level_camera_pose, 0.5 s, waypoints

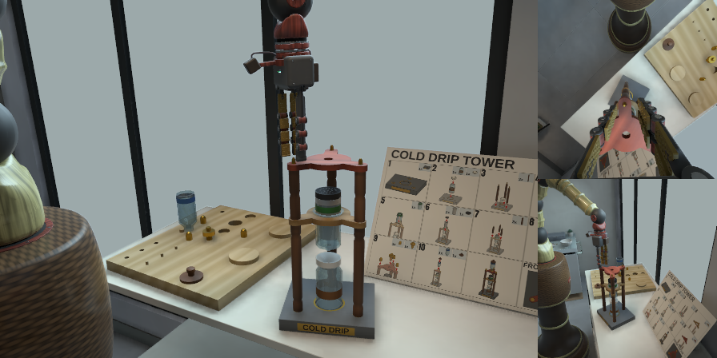R 45 209 890, 1 100 0, -31 0 95, 42. Base. Camera 1403, -1 29 96, 100 4 0
R511552473501600500469500595042 B500500500

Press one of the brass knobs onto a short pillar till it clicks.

R505551491501600501469500595042
